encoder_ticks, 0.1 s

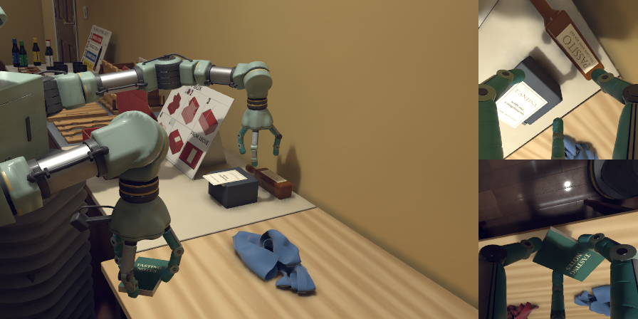R joints 96 48 -82 93 -132 129 89, 521 -300 168, 0 -1 -100, 1 100 -1, 58, tips 0 -34 145, 35 19 146, -34 18 146. L joints 101 44 -99 59 -121 108 9, 618 420 137, 7 5 -100, 87 49 9, 101, tips 0 58 147, 50 -29 146, -50 -29 146. Torso joints 286. Base. Camera 769 -920 635, -14 92 -36, 98 17 5
3143,2598,1117,3102,548,3512,3064,58,0,-34,145,35,19,146,-34,18,146,3194,2546,920,2715,668,3281,2149,101,0,58,147,50,-29,146,-50,-29,146,286,0,0,2048

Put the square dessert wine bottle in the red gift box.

3143,2599,1117,3102,549,3512,3064,44,0,-28,144,16,14,141,-15,14,141,3129,2497,937,2524,676,3223,2162,101,0,58,147,50,-30,146,-50,-29,146,286,0,0,2048
